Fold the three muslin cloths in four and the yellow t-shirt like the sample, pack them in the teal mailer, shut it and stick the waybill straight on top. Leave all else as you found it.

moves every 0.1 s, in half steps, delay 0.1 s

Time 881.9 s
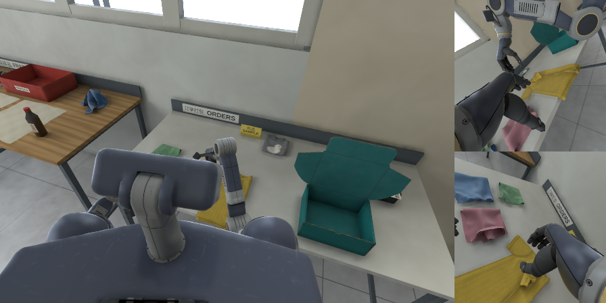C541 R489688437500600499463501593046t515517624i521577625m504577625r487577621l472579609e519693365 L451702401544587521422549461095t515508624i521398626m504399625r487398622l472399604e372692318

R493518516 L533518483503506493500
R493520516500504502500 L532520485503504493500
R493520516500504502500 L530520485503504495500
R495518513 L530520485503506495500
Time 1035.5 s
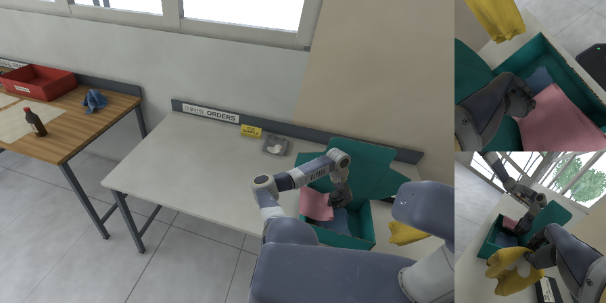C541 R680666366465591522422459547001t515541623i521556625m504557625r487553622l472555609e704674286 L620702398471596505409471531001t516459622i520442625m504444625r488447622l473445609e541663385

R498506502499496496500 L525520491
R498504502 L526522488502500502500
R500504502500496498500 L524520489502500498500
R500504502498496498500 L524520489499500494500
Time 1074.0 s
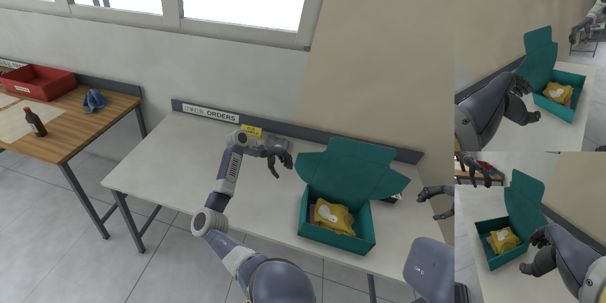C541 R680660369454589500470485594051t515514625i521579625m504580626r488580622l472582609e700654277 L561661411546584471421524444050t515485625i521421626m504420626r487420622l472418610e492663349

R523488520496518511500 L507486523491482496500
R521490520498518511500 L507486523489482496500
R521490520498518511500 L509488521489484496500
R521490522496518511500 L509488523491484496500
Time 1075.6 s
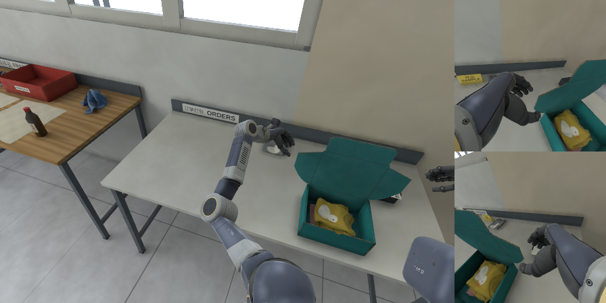C541 R695652393431568524529496596051t515514625i521579625m504580626r488580622l472582609e697648287 L571652435570567477465505407050t515485625i521421626m504420626r487420622l472418610e500653356

R503496516496516511500 L505496515491482496500
R498502511498512509500 L508502507493488497500
R491508506499508504500 L512508499496494499500
R481516506 L521516493
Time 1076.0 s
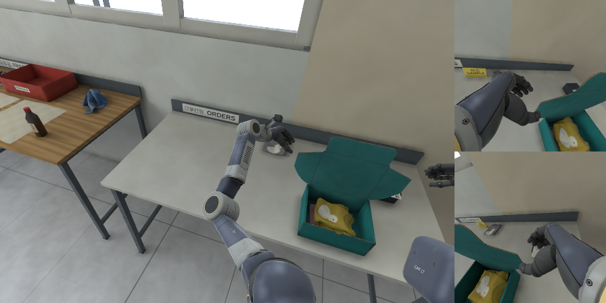C541 R695652396429565529537500593051t515514625i521579625m504580626r488580622l472582609e697648288 L573652438574565480473500404050t515485625i521421626m504420626r487420622l472418610e500653356

R473522508500502500500 L526522490
R475520508 L523520491
R480514504 L517514492
hold
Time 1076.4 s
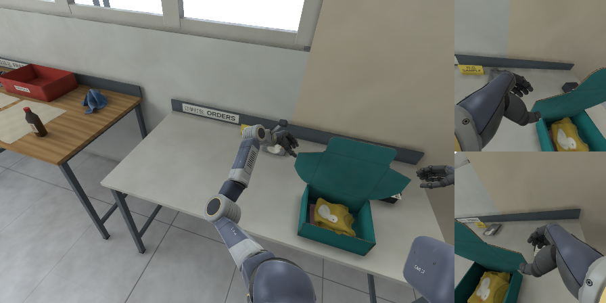C541 R690657398430564530539500592051t515514625i521579625m504580626r488580622l472582609e696652287 L578657436574564480474500403050t515485625i521421626m504420626r487420622l472418610e502656356

R495502497 L501500496
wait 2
R500498498
hold
R498498498t500509500i500492500m500491500r500491500l500492500 L502500498t500491500i500509500m500509500r500509500l500507500
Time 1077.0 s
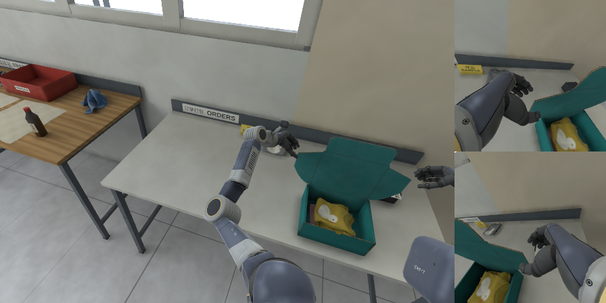C541 R689657398430564530539500592051t515514625i521579625m504580626r488580622l472582609e696652287 L579657436574564480474500403050t515485625i521421626m504420626r487420622l472418610e502657356

R494502499t500512500i500488500m500488500r500488500l500488500 L503504497t500497500i500501500m500501500r500506500
R488506501t500508500i500492500m500492500r500493500l500493500 L507506496t501493499i500504499m500503499r500506500l500507500
R484510503t500505499m500498499r500495500l500495500 L511510494t500495500i500506500m500506500r500504500
R483510506t500502500i500498500m500498500 L515512493t500496500i500505500m500506500r500505500l500504500
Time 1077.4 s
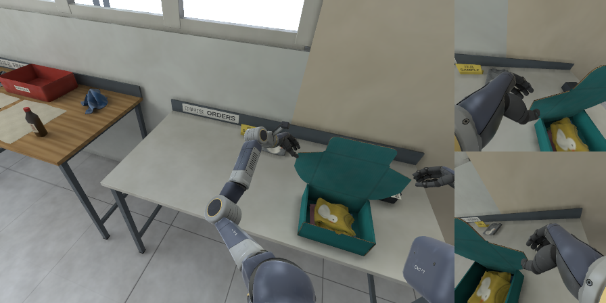C541 R687659399430565530539500592031t515524625i521570625m504570626r488570622l472572609e696654288 L580659436574564480474500403037t515478624i521426625m504425625r488428622l472426610e502658356

R482512504t500503499m500498499 L515512493t500497500i500504500m500505500r500505500l500504500e502504500
R480512504t500507498i500495499m500496499 L515510495
R480512504t500502500i500498500m500499500l500499500e497502507 L513510495t500493499i500504499m500502499
R483512506t500505499i500497499m500499500e497500505 L515512493t500499500i500501500m500501500
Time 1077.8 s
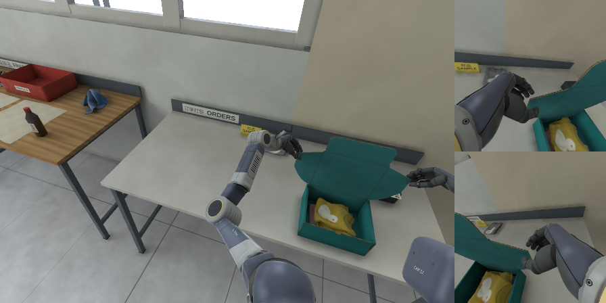C541 R684661401430565530539500592024t516528623i521566625m504567625r488568622l472570609e695655288 L583661435574564480474500403030t515476624i521430625m504430625r488432622l472429610e502659356

R484512503t500499500i500500501m500501500 L513512493t500495499i500503500m500502500
R482510504t500498500i500501500 L513510495t500501500i500500501m500502500
R486506503t499496501 L509508496t500497500i500501500m500501500
R492504500m500500501 Lt500502501m500501500
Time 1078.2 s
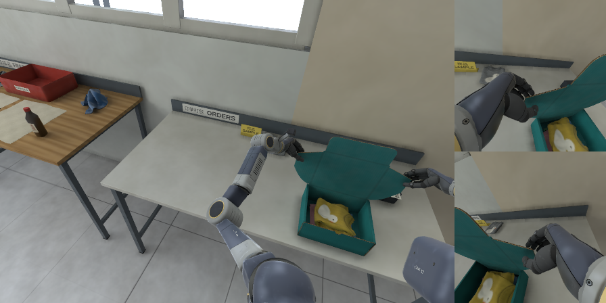C541 R680664402430565530539500592025t515527624i521566625m504568625r488568622l472570609e695656288 L587664434574564480474500404024t515472624i521433626m504432625r488432622l472429610e504661356

Ri500501500 L499500496
hold
L500498498
R500498498
hold
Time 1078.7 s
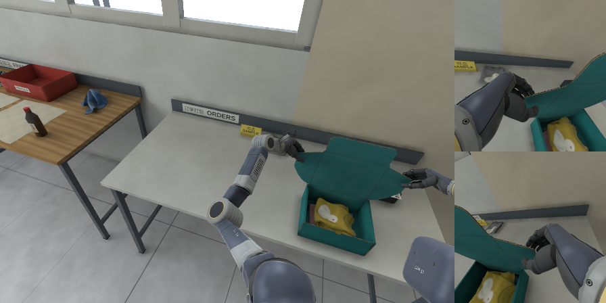C541 R680665402430565530539500592027t515526624i521567625m504568626r488568622l472570609e695657288 L587665434574564480474500403025t515473625i521433625m504433625r488432622l472429610e504661356

hold
R498498498
hold
R498498498
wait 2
Rt500505500i500496500m500494500r500494500l500495500 Lt500494500i500504500m500505500r500505500l500505500
hold
Rt500505500i500495500m500494500r500494500l500494500 Li500504500m500505500r500506500l500505500
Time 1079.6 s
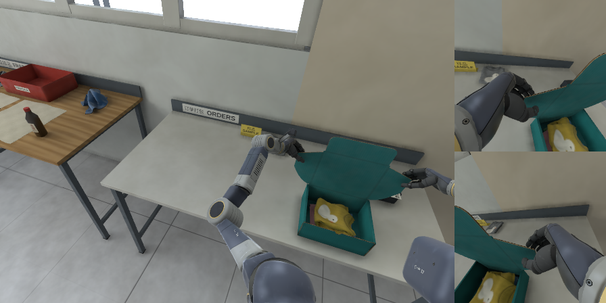C541 R680665402430565530539500592025t515527624i521567625m504567626r488567622l472569609e695656288 L587665434574564480474500403024t515473625i521434625m504434625r488433622l472430610e504661356

Rt500504500i500495500m500494499r500494500l501494500 Lt500495500i500504500m500505500r500506500l500506500
Rt500504500i500495500m500494500r500494500l500494500 Lt500495500i500504500m500505500r500506500l500506500
Rt500504500i500495500m500494500r500494500l500494500 Lt500495500i500504500m500505500r500506500l500506500
Rt500505500i500495500m500495500r500494500l500494500 Lt500495500i500504500m500505500r500506500l500506500
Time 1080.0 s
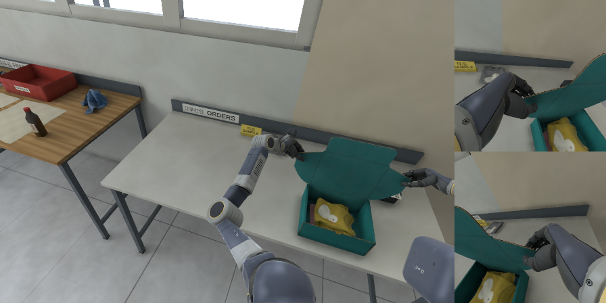C541 R680665402430565530539500592012t515532624i521560625m504559625r488559622l472561609e695656288 L587665434574564480474500403011t515466625i521439625m504440625r487441622l472438610e504661356

Rt500505500i500495500m500494500r500494500l500494500 Lt500495500i500504500m500505500r500506500l500506500
Rt500505500i500495500 Lt500495500i500504500m500505500l500506499
Rt500501500i500495500r500499499 Lt500499499i500505500m500505500r500501499
Rt500504499i500499500m500499499r500498499l501496500 Li500505500m500501499
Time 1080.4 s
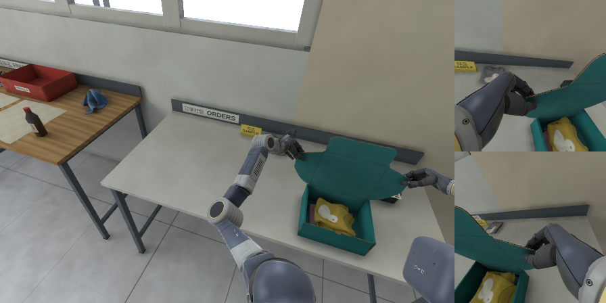C541 R680665402430565530539500592002t515537625i521554626m504552626r487553622l472554609e695656288 L587664434574564480474500403001t515462626i521444625m504446626r487446623l472446609e504661356

Rt501509497i500498498m500498498 Li500505500m500500499
Rt501514495i499496497m500497498 Lt500491498i500501499m500502499r500501499l500503500
Lt501486496i500502498m500504499
Ri500495498m500496498r501497499 Lt501483495i499504497m500505498
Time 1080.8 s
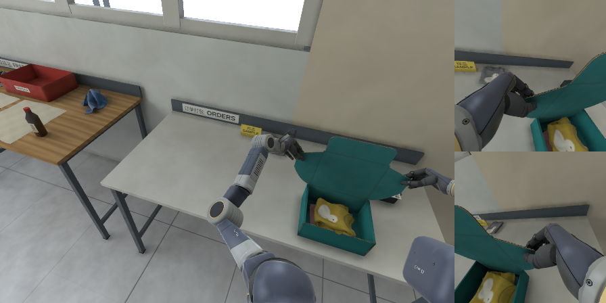C541 R680665402430565530539500592000t515538624i521552624m504553625r487553622l473550610e695657288 L587665434574564480474500403001t515463625i521448626m504446625r487446622l472448609e504661356

Rm500495498 Li499506497r501502499
Lm500506497
Lt501487495
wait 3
L498500498500498500500
hold
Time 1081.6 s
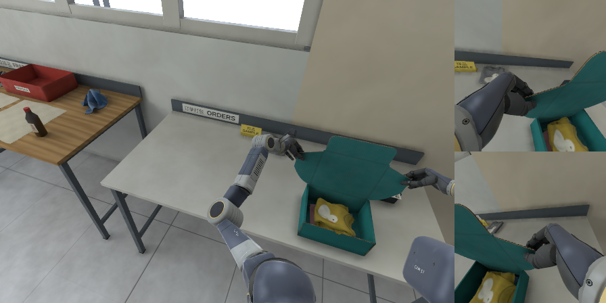C541 R680665402430565530539500592000t515539624i521552624m504552626r488552622l473550609e695657288 L587665434574564480474500403000t515460624i521447625m503447626r488446621l472450609e504661356

hold
hold
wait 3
R499498494500504500500 L497498495500496500500
R496498491500508500500 L496498491500492500500
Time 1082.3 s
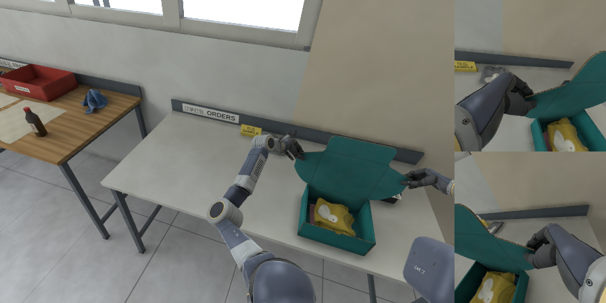C541 R680665402430564530540500592000t515539624i521552624m504552626r488552622l473550609e695657288 L587665434574564481475500403000t515460624i521447625m503447626r488446621l472450609e503661355

R495498487500512500500 L495498487500488500500
R495498485500516500500 L495500485500484500500
R492498483500520500500 L496500480500482500500
R489498480500522500500i499496499m500495497 L495498479500478500500
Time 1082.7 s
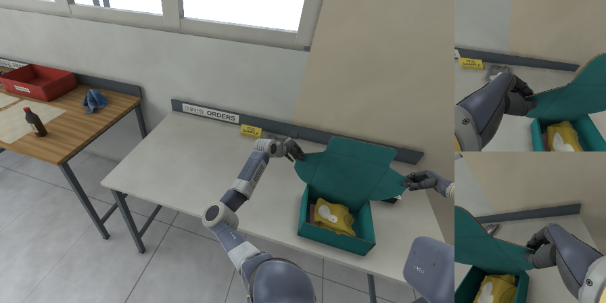C541 R679665400433565537548500588000t515538624i521552624m504552626r488553622l473550609e696658284 L586665432576565489485501401000t515460624i520447625m503447626r488446621l472450609e500663353

R487498480500522500500 L497500478498478500500
R488498482500522502500e511490475 L499500478498478500500e481500490
R486498483500522502500 L501500477500478500500e484498491
R484498483498522500500t502513496i500497499r500495498 L501500477500478498500
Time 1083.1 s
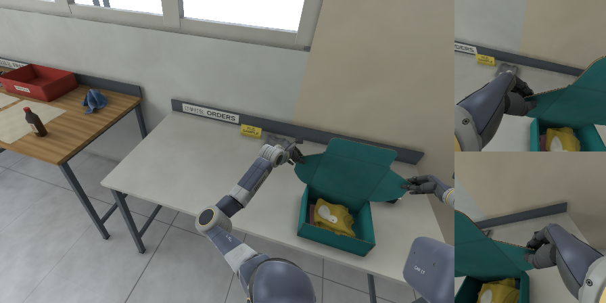C541 R677665396442564549564499577000t514538624i521551625m503553625r487554623l473550609e700657276 L585665428576565503504501400000t515460624i520447625m503446626r488445622l472450609e494664349

R482498483498522500500 L503500477498478498500t502487496i500504499m501507497
R481500486500522502500 L505498476498478500500
R479500486500522502500 L507498476500478500500
R479500486498522502500 L509500477500480500500
